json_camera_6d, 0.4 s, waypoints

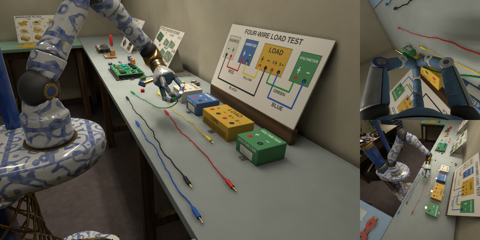R -13 -76 1000, 45 82 -36, 37 19 91, 6, tips 0 -16 128, 7 -5 135, -8 -5 135. Base. Camera 474, 0 -91 -43
{"arm": {"position": [-0.013, -0.076, 1.000], "rotation": [-0.809, 0.544, 0.221, 0.374, 0.187, 0.908], "gripper": 0.006, "thumb": [0.000, -0.016, 0.128], "index": [0.007, -0.005, 0.135], "middle": [-0.008, -0.005, 0.135]}, "base": [0.000, 0.000, 0.000]}

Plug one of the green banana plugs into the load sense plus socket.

{"arm": {"position": [0.028, -0.099, 0.982], "rotation": [-0.508, 0.610, 0.608, 0.661, -0.177, 0.729], "gripper": 0.018, "thumb": [0.000, -0.009, 0.125], "index": [-0.019, -0.011, 0.112], "middle": [0.018, -0.010, 0.113]}, "base": [0.000, 0.000, 0.000]}
